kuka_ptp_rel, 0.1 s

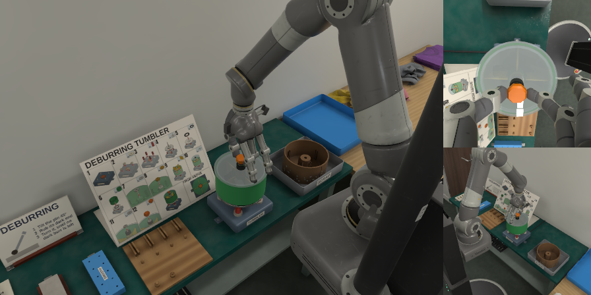R joints -13 19 -2 122 -11 45 172, 490 88 1045, -1 0 -100, -99 -12 1, 29, tips 0 -28 175, 30 96 176, 0 25 178, -30 95 177. Torso joints 867. Base. Camera -245 574 1812, 67 -38 -64, -49 -87 -1

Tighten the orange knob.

PTP_REL {A1 -1.82, A2 -0.25, A3 -2.13, A4 0.32, A5 1.52, A6 -0.50, A7 -2.24}
GRIP(29.6)
SET_middle({middle_x 0.0, middle_y 2.2, middle_z 0.1})
